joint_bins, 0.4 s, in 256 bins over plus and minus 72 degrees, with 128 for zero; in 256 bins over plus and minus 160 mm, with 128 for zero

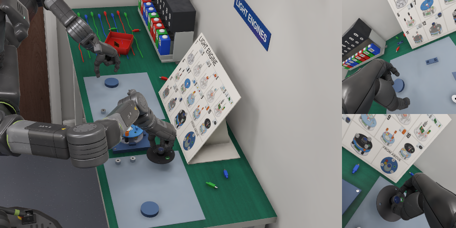R joints 127 44 -120 111 68 -59 75, 554 -181 78, 0 0 -100, 100 -1 0, 10, tips 15 28 124, 15 62 125, 7 44 67, -10 40 59, -21 40 53. L joints 131 60 -112 133 68 -85 93, 443 245 111, 0 0 -100, -94 -34 0, 40, tips 15 -9 124, 15 -84 125, 7 -44 75, -9 -40 66, -21 -39 59. Torso joints 178. Base. Camera 163 -1469 1246, 24 76 -60, 97 -25 8

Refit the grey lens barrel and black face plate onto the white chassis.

133 111 136 134 135 115 147 0 128 128 128 128 128 128 128 129 126 127 129 126 128 128 127 128 128 128 128 128 128 128 104 128 128 128 128 128 128 128 128 128 128 128 128 128 128 128 129 128 128 128
